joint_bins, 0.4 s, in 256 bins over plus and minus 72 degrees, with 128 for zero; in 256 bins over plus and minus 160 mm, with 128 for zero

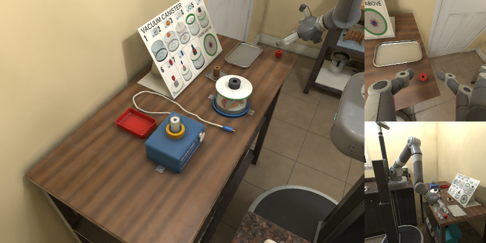R joints 43 42 -24 123 105 55 -76, 431 -461 103, 67 -25 -70, -31 -95 5, 52, tips 0 -38 175, 30 125 157, 0 36 178, -30 124 157. Torso joints 856. Base. Camera 246 751 776, 35 -59 -73, -86 -51 0

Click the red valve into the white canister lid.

128 135 129 125 133 131 124 88 128 128 128 128 128 128 128 128 128 128 128 128 128 128 128 128
